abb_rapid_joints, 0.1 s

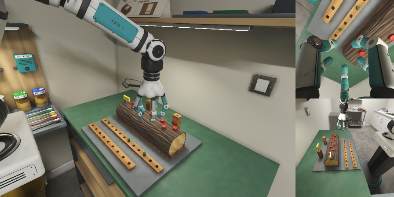R joints 17 16 104 0 59 -4, 544 -149 233, 0 0 -100, 97 -24 0, 60, tips 0 -38 147, 36 -12 146, 22 31 146, -22 31 147, -36 -11 146. Torso joints 720. Base. Camera 165 -538 561, 62 66 -43, 74 -67 4
MoveAbsJ [17.2,16.1,104.2,0.0,59.5,-3.6], vmax, fine, tool0;
g_MoveTo 59.8;
Set_thumb [0.0,-37.6,146.7];
Set_index [35.7,-11.9,146.2];
Set_middle [22.4,31.0,146.4];
Set_ring [-22.2,30.7,146.5];
Set_little [-36.4,-11.5,146.4];
Set_torso [719.8];
Set_base [0.0,0.0,0.0];

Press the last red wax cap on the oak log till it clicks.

Stop;
